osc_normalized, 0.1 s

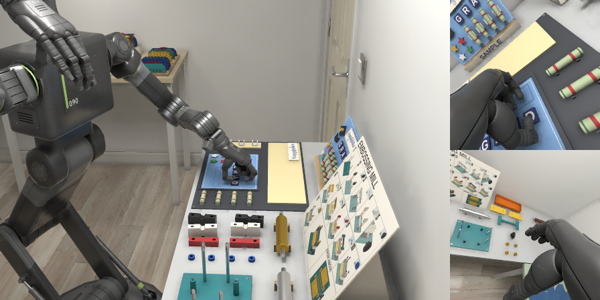R 425 -408 548, -1 0 -100, 100 0 -1, 96, tips 15 -12 123, 21 106 124, 4 106 125, -13 107 122, -28 104 102. L 459 235 5, 0 0 -100, -93 -37 0, 18, tips 17 -24 106, 17 -71 108, 6 -44 74, -10 -41 66, -22 -39 59. Base. Camera 1080 -1048 818, -42 80 -44, 89 45 -2

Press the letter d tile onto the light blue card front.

[0.000, 0.000, 0.000, 0.000, 0.000, 0.000, -1.00, 0.000, 0.000, 0.000, 0.000, 0.000, 0.000, 0.000, 0.000, 0.000, 0.000, 0.000, 0.000, 0.000, 0.000, 0.000, 0.012, 0.005, -0.009, 0.000, 0.000, 0.000, 0.63, 0.000, 0.000, 0.000, 0.000, 0.000, 0.000, 0.000, 0.000, 0.000, 0.000, 0.000, 0.000, 0.000, 0.000, 0.000, 0.000, 0.000, 0.000]
